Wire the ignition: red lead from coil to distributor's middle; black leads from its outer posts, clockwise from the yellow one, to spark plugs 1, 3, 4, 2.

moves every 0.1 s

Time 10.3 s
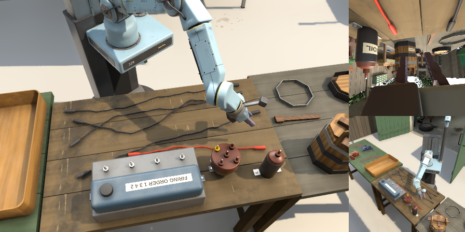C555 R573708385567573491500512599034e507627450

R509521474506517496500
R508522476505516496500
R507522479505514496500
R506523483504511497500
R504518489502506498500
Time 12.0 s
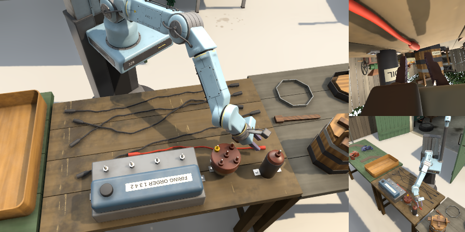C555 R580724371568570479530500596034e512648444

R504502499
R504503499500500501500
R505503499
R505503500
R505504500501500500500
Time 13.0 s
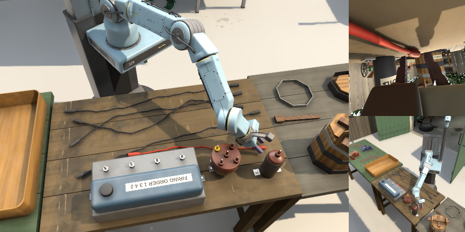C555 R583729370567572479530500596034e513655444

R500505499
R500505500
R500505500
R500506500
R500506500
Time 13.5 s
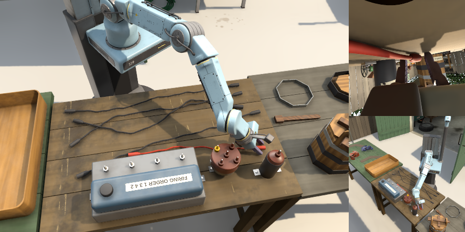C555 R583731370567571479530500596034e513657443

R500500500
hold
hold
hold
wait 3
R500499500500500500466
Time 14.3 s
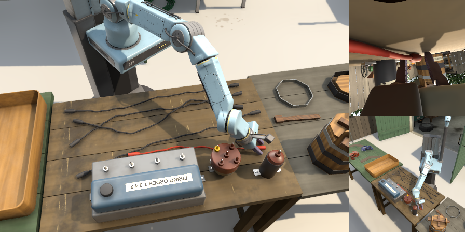C555 R583731370567572479530500596034e513657443

R500499501
R500500503
hold
hold
hold
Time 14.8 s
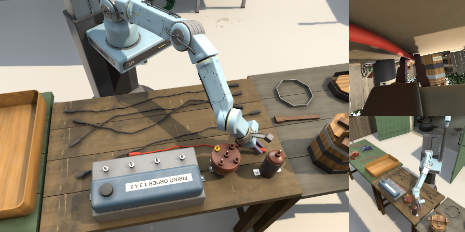C555 R583730371567572479530500596015e513655444

hold
hold
R500494500500499501500
R498487500499498502500
R496480500496495505500
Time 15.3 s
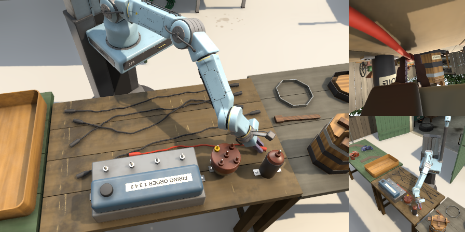C555 R583727371566573480527502596015e513654444

R495479500494492509500
R495480500493490511500
R494482500492489512500
R493483500492489512500
R493482500492489512500
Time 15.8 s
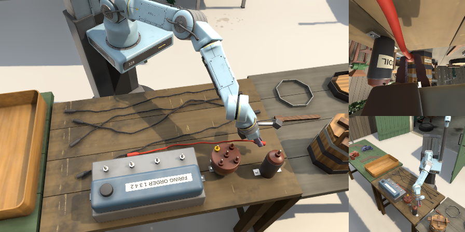C555 R580716371553582480505520598015e515648448

R493483500492489512500
R493484500492488513500
R492484500493489513500
R491483500492489512500
R492483500492489512500
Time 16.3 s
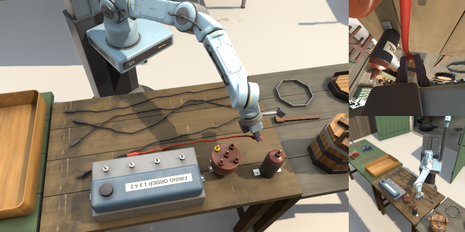C555 R575707371538590477478532592015e517643451

R492483500492489512500
R491483499492489513500
R490483500492489512500
R490484500492489512500
R489485500493489512500
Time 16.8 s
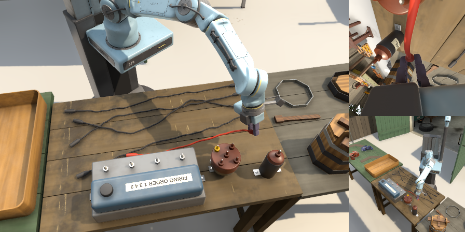C555 R570698371522593470451537579015e518639455

R488485499493489512500
R487485499492488513500
R485486500492488513500
R484488499492489512500
R483489500492489512500
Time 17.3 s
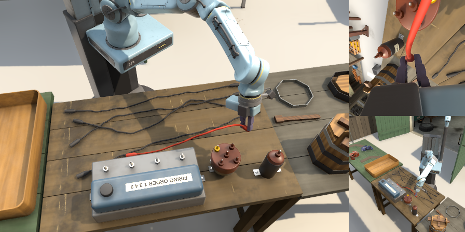C555 R562690370508591459427534560015e519632461

R482492500492489512500
R482494498492489512500
R481495496492489513500
R482496494492489513500
R484497491492489512500
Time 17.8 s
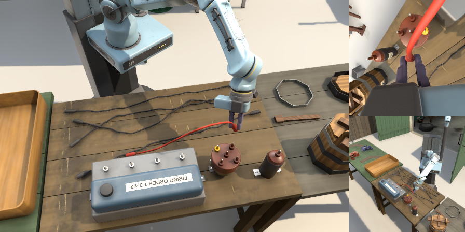C555 R552687368498585447410522538015e520626467

R488498486492489512500
R492499483492489512500
R495502481492489512500
R497504480492489511500
R498509481493490510500
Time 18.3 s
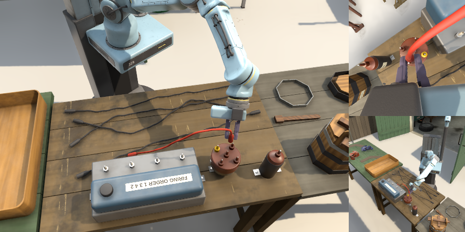C555 R548688358493575434401505516015e521630465

R498514483494492508500
R499514489496495505500
R499511495
R500506499
R500503500500500501500
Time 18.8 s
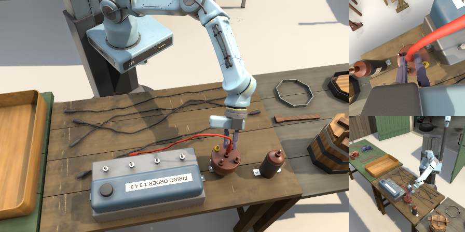C555 R548694354493571430400499509015e522636463

hold
hold
hold
R500501501499500500500
R499502501
R499505501499500500500
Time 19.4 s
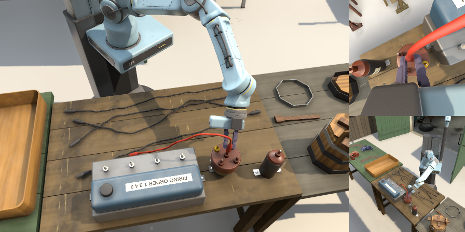C555 R548695355492570429400499509015e522636463

R499508501499500500500
R500511501
R500511500
R500512500
R500512500
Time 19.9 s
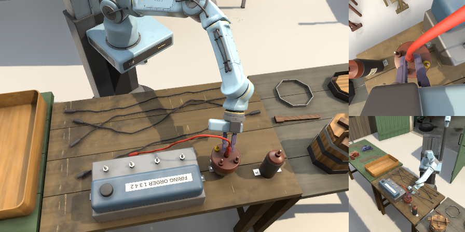C555 R548700355493569428400499509015e524639464

R500512500
R500512500
R500511500
R500512500
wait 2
R500511500
R500508500
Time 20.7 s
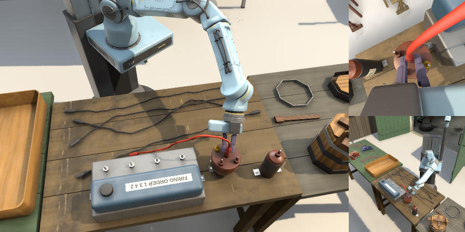C555 R548701355492568428400499509015e524640464

R500505500501501500500
R500501500
R500499500500500500500
R500498500
R500497500
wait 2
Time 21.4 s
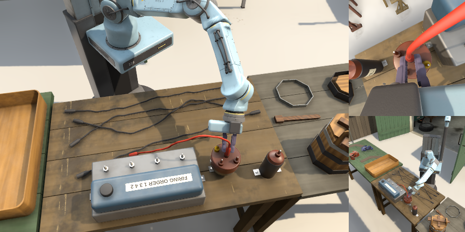C555 R548701355492569428400498509015e524640464

R500498500499500500513
R500499500500500500500
hold
R500501501
R501498505
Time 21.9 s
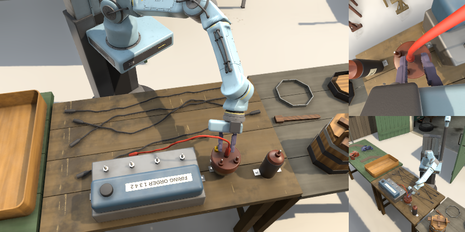C555 R548700355492569428400499509028e524640464

R502495512
R504491526501498501500
R504489537501496502500
R492488540503494504500
R476490536504491507500
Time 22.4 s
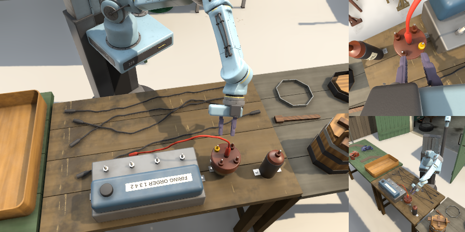C555 R548695370494570429400495504028e526628476

R462490527505489508500
R455491518506487509500
R450494510507486509500
R449497507507486509500
R448502504507486509500
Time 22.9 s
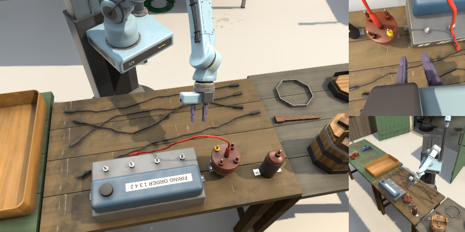C555 R523692379499577436405480478028e508605476

R448507501506486509500
R449511498506487509500
R450515497506486510500
R451518495507486509500
R452521494507487509500
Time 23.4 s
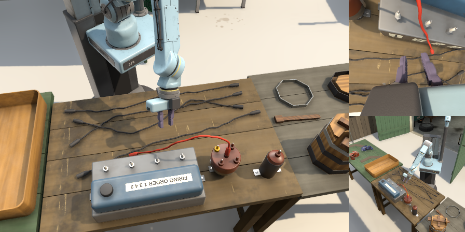C555 R495698378500584446419468451028e486597461

R452522492506487509500
R455525493506486509500
R456527493506486509500
R459530494506487509500
R469530496505489507500
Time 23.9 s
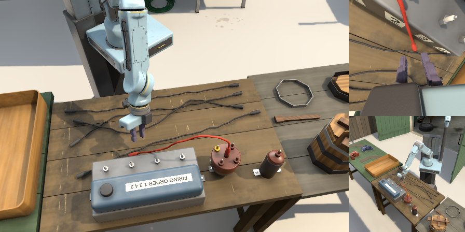C555 R471712374498590456441463428028e467601445

R478529498504492505500
R487522499502495503500
R495514500
hold
R500501500
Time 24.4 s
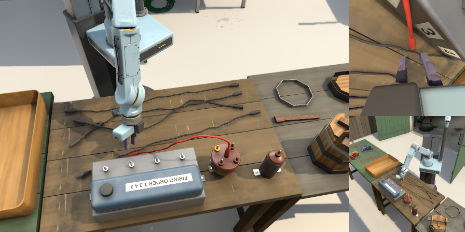C555 R464723374497591459449463422028e464607439

R500500500
hold
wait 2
R500502498
R500505496
R500510494500501499500
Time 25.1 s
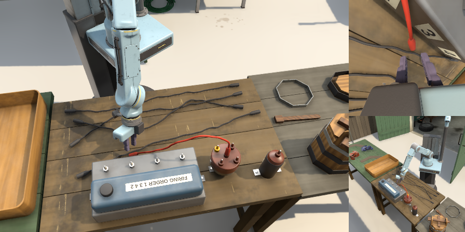C555 R464724373497591459449463422028e464608438

R502513492
R504512491
R505510491500501500500
R504507494
R503504496
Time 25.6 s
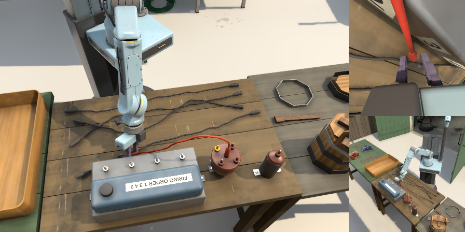C555 R466729369497591459447464423028e465614434

R502503498500500500472
hold
hold
hold
hold
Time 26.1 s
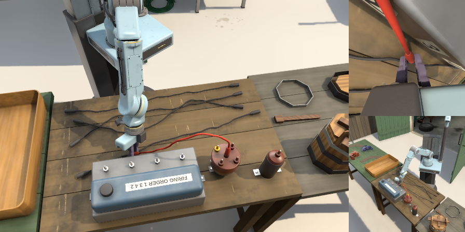C555 R466729368497591458447463423015e466614434

hold
hold
hold
R502497500
R504488501
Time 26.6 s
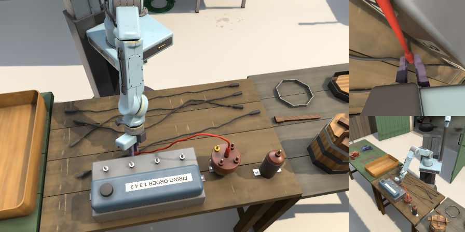C555 R467729368497591459447463423014e466614434

R510474501500500497500
R520465502499500496500
R531463503498501494500
R541465504498501491500
R545468505498501490500
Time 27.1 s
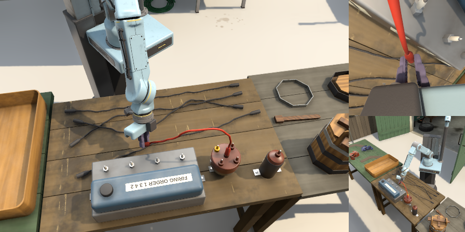C555 R480712370505590457443467425014e464603442

R547470505498501490500
R549472505497501490500
R549474505497501490500
R549475505498501490500
R550476504498501490500
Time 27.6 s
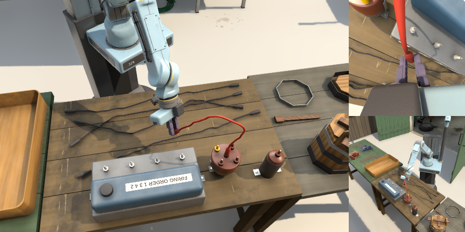C555 R506697373521585452436475427014e468597450

R551477502497501490500
R552479501497501490500
R553482499498501490500
R553484497498501490500
R553486495497501490500
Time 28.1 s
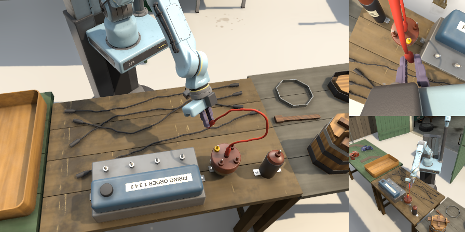C555 R535685373535578448430485430014e478599453

R554489493497501490500
R554492491497501490500
R554494489497501490500
R554495486497502490500
R552496484498501490500
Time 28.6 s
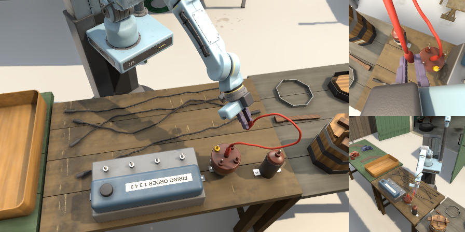C555 R565681367547567443427494432014e493610451

R549498480498501491500
R543501475498501492500
R534508475498501494500
R522516478498501496500
R511516486
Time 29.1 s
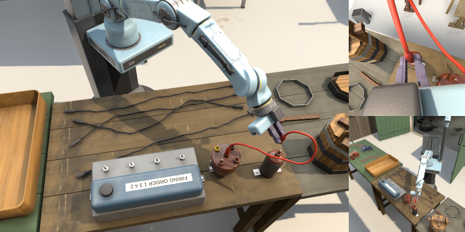C555 R586684356555559441426502433014e504633443

R504514493
R500507497
hold
R500500500
hold
hold
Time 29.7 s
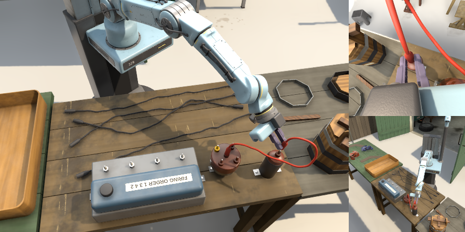C555 R587687354555559440425502433014e505638442

hold
R500501499499500498500
R500501499497500497500
R500504499496500497500
R500506499495500497500
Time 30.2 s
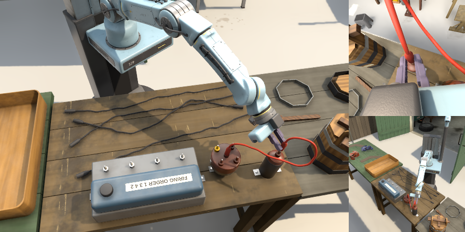C555 R587689354557554438426502433014e505637442

R500510499
R500512499499500499500
R500513500
R500513500
R500513500
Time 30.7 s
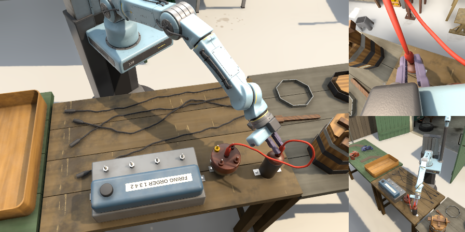C555 R587693353558551436426501433014e506639442

R500514500
R500512500
R500512501
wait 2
R500511500
R500509500502500501500
R500505500501500500500
